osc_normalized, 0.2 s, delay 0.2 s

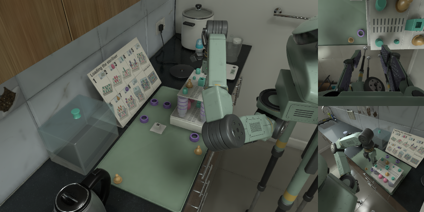R 476 -52 1110, 0 -1 -100, -23 -97 1, 49. Base. Camera 461 786 1701, 20 -75 -64, -97 -24 -2

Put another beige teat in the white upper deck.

[0.017, 0.223, -0.204, -0.003, 0.003, 0.094, 0.18, 0.000, 0.000, 0.000]
